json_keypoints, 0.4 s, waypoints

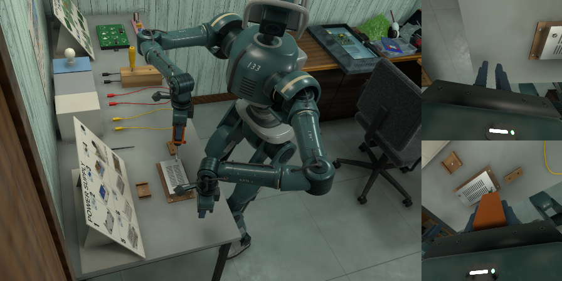R 379 32 197, -1 0 -100, -50 -86 0, 42. L 433 309 98, 1 0 -100, -46 -89 0, 18. Base. Camera 878 861 1129, -44 -56 -70, -85 51 12
{"right": {"points": [379.3, 32.1, 317.5, 394.1, 59.0, 197.4, 363.0, 5.5, 197.5]}, "left": {"points": [432.2, 308.9, 218.3, 424.3, 292.4, 98.2, 441.8, 325.7, 98.4]}, "base": [0.0, 0.0, 0.000]}

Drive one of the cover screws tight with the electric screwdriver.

{"right": {"points": [379.1, 31.9, 309.6, 390.6, 53.0, 189.6, 366.3, 11.3, 189.7]}, "left": {"points": [431.8, 308.7, 218.4, 424.2, 292.3, 98.3, 441.7, 325.7, 98.5]}, "base": [0.0, 0.2, 0.000]}
